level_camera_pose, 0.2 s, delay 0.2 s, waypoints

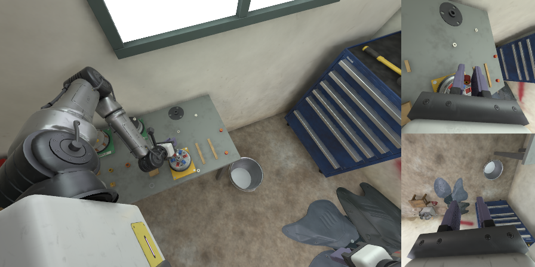R 329 470 -108, 0 100 1, -44 -1 90, 35. L -137 753 305, 31 62 72, 92 -40 -6, 17. Base. Head 54 65. Camera 898, 0 91 42, 100 0 0
R582617223500600501456499590035 L466688326531562572592460494017 B500500500 E500500

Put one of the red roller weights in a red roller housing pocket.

R582618223 L465687322544550575589470467015
